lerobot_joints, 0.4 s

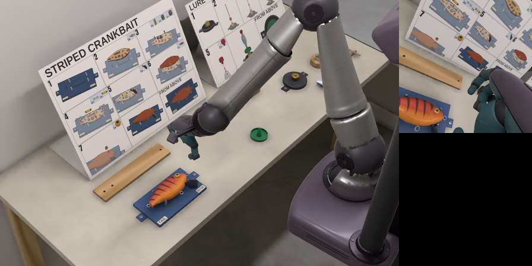R joints 11 32 38 120 87 -40 -63, 497 106 165, 0 0 -100, 95 -32 0, 38, tips 14 11 113, 15 83 114, 7 44 75, -10 40 66, -21 39 60. Torso joints 787. Base. Camera -216 1012 1408, 41 -57 -71, -80 -59 1
{"j1.pos": 11.0, "j2.pos": 32.3, "j3.pos": 38.2, "j4.pos": 120.3, "j5.pos": 86.7, "j6.pos": -39.7, "j7.pos": -62.6, "grip.pos": 39, "thumb_x.pos": 14.1, "thumb_y.pos": 10.7, "thumb_z.pos": 113.4, "index_x.pos": 15.4, "index_y.pos": 82.7, "index_z.pos": 113.8, "middle_x.pos": 6.5, "middle_y.pos": 43.9, "middle_z.pos": 74.5, "ring_x.pos": -9.9, "ring_y.pos": 40.3, "ring_z.pos": 66.2, "little_x.pos": -21.2, "little_y.pos": 38.9, "little_z.pos": 59.9, "t1.pos": 787.5, "forward.pos": 0.0, "left.pos": 0.0, "turn_left.pos": 0.0}

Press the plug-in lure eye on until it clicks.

{"j1.pos": 12.7, "j2.pos": 28.2, "j3.pos": 40.0, "j4.pos": 120.7, "j5.pos": 93.0, "j6.pos": -39.0, "j7.pos": -68.2, "grip.pos": 39, "thumb_x.pos": 15.0, "thumb_y.pos": 10.7, "thumb_z.pos": 113.3, "index_x.pos": 15.5, "index_y.pos": 82.9, "index_z.pos": 113.8, "middle_x.pos": 6.5, "middle_y.pos": 43.9, "middle_z.pos": 73.8, "ring_x.pos": -9.9, "ring_y.pos": 40.4, "ring_z.pos": 66.2, "little_x.pos": -20.9, "little_y.pos": 38.8, "little_z.pos": 59.9, "t1.pos": 787.4, "forward.pos": -0.1, "left.pos": 0.0, "turn_left.pos": 0.0}
